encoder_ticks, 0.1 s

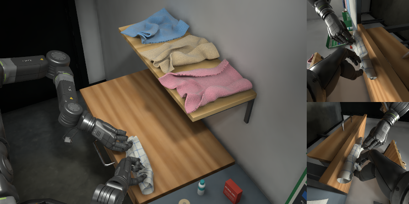R joints 19 79 -30 128 68 -16 -64, 468 -243 829, 83 3 -55, 0 100 5, 12, tips 16 36 123, 23 64 125, 6 62 124, -10 40 64, -21 39 58. L joints 78 20 -93 119 6 -61 10, 474 -91 831, 83 0 -56, -4 100 -6, 21, tips 15 -29 124, 24 -66 126, 6 -64 125, -10 -40 66, -21 -39 59. Torso joints 190. Base. Camera 207 -861 1771, 32 66 -68, 89 -45 -1
2261,2946,1711,3505,2820,1862,1317,12,16,36,123,23,64,125,6,62,124,-10,40,64,-21,39,58,2933,2277,991,3402,2117,1350,2158,21,15,-29,124,24,-66,126,6,-64,125,-10,-40,66,-21,-39,59,190,0,0,2048

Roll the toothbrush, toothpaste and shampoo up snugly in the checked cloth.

2263,2944,1710,3504,2822,1860,1316,6,15,39,122,23,62,124,6,61,124,-10,40,61,-21,39,56,2933,2276,990,3400,2118,1351,2157,22,15,-29,124,24,-68,126,6,-65,125,-10,-40,66,-21,-39,59,190,0,0,2048
